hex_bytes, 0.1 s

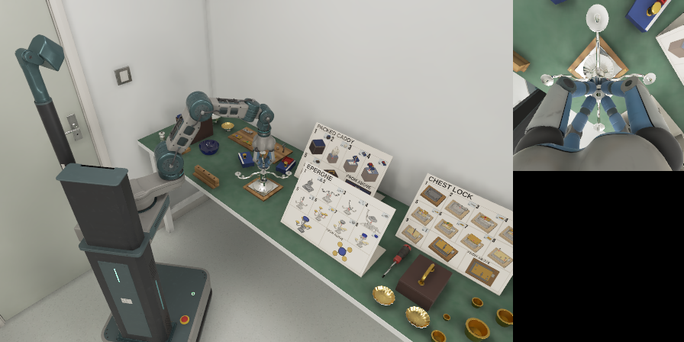R 35 1038 1397, 0 100 0, 71 0 -70, 19, tips 0 -18 157, 19 0 157, 0 19 157, -19 0 157. Base. Camera 2001, 0 62 79, 100 0 0

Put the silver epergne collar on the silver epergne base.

8027F683B800800800F96800800800800800800800800800800800800800800800
